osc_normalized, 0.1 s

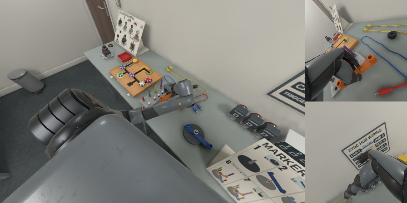R 494 -276 500, 59 67 -45, 70 -70 -12, 96, tips 17 -13 122, 29 106 123, 6 107 125, -18 107 121. L 519 205 62, 0 1 -100, -44 -90 -1, 19, tips 17 -28 124, 25 -64 124, 6 -63 125, -13 -42 57. Base. Head 37 57. Camera 105 42 636, 43 33 -84, 61 -79 0

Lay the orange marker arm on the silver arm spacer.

[0.000, 0.000, 0.000, 0.000, 0.000, 0.000, -1.00, 0.000, 0.000, 0.000, 0.000, 0.000, 0.000, 0.000, 0.000, 0.000, 0.000, 0.000, 0.000, -0.021, -0.044, 0.011, 0.000, 0.000, -0.108, 0.90, 0.000, 0.000, 0.000, 0.000, 0.000, 0.000, 0.000, 0.000, 0.000, 0.000, 0.000, 0.000, 0.000, 0.000, 0.000, 0.000, 0.000]
